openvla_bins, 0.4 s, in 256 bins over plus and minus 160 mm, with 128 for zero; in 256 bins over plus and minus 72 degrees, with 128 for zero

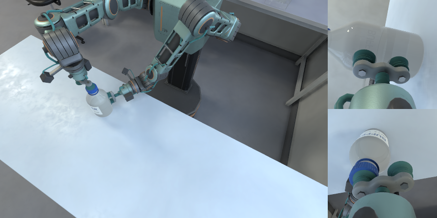R -290 -88 628, -5 48 88, -88 -43 19, 0. L -238 -44 729, -86 46 -22, 2 45 89, 0. Camera 1589, 5 -49 -87

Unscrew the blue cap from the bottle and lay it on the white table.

128 126 125 128 128 128 0 128 128 128 128 128 128 0
